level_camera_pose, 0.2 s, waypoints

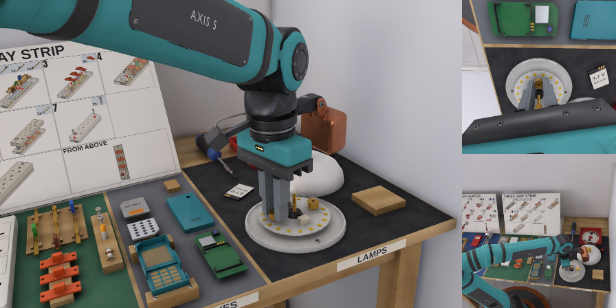R 44 333 557, 1 100 0, -60 1 80, 17. Camera 369, -3 39 92, 100 7 0
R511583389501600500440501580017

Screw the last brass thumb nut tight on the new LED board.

R511583389500600500504500600000
